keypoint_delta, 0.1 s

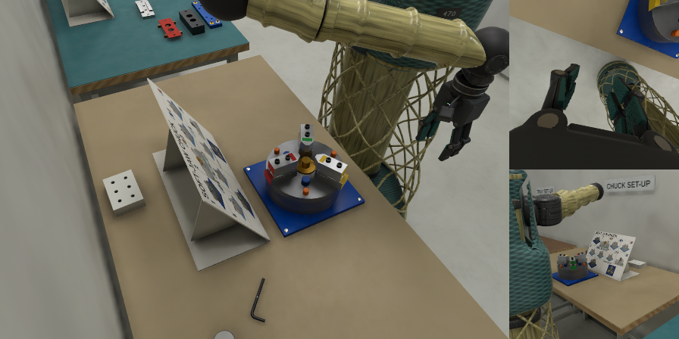R 427 603 601, 0 100 -1, -47 1 88, 59. Base. Camera 832, 1 76 65, 100 -1 0

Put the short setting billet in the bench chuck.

R450506474508500499494500501 B500500500
